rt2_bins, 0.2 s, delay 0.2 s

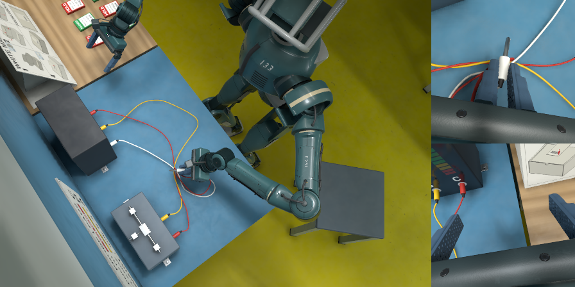R 585 -294 986, 68 15 -72, 21 -98 0, 110. L 458 198 894, 56 -26 -79, -42 -91 0, 12. Base. Camera 613 500 2227, -22 -25 -94, -90 41 10

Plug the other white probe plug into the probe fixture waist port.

0 128 128 128 128 128 128 0 148 138 121 127 120 169 255 128 128 128
